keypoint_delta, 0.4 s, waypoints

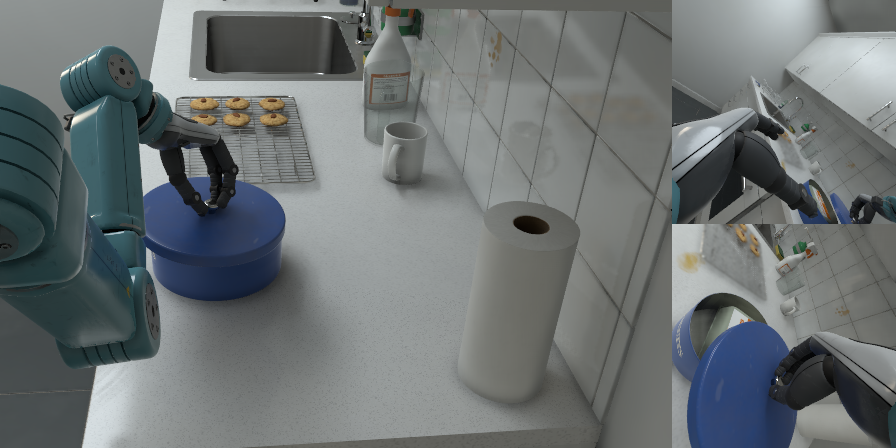R -141 533 909, 28 94 -17, 61 -4 79, 12, tips 16 33 124, 21 62 125, 5 60 125. L -633 475 909, 99 -3 11, 11 -4 -99, 96, tips 15 12 123, 21 -106 124, 4 -106 125. Camera 1612, 3 52 85, 100 -5 0

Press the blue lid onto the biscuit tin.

R495515583508500514492500494t501517494i499489496m500494497 L500500499
